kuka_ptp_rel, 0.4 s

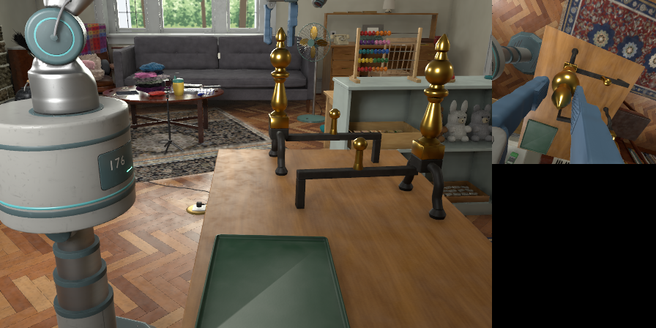R joints -33 26 89 0 65 102, 514 311 348, 0 -1 -100, 94 35 0, 43. Torso joints 247. Base. Camera 765 -894 439, -27 90 -34, 96 29 0

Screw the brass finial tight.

PTP_REL {A1 -1.28, A2 -0.43, A3 0.60, A4 0.28, A5 0.05, A6 -44.04}
